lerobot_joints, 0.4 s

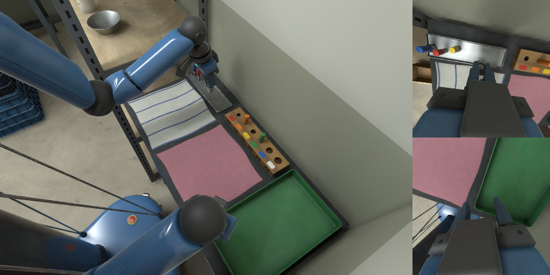R joints -7 -8 125 8 -103 -29, 413 -143 88, 22 17 -96, 63 -78 1, 56. L joints 10 17 96 0 -99 -1, 576 306 92, 24 4 -97, 16 -99 0, 14. Torso joints 691. Base. Camera 340 -272 695, 19 51 -84, 93 -37 -1
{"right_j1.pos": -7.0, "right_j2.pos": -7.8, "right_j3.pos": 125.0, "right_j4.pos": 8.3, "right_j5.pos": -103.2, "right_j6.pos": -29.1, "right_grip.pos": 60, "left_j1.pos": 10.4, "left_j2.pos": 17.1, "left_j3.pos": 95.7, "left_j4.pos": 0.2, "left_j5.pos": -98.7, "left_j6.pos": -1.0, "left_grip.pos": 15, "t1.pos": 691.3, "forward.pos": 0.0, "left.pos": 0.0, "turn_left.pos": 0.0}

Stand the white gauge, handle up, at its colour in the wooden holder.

{"right_j1.pos": -7.0, "right_j2.pos": -7.9, "right_j3.pos": 125.0, "right_j4.pos": 8.3, "right_j5.pos": -103.2, "right_j6.pos": -29.1, "right_grip.pos": 60, "left_j1.pos": -1.0, "left_j2.pos": 15.8, "left_j3.pos": 99.7, "left_j4.pos": -2.5, "left_j5.pos": -101.7, "left_j6.pos": 9.5, "left_grip.pos": 8, "t1.pos": 691.3, "forward.pos": -0.1, "left.pos": -0.1, "turn_left.pos": 0.0}
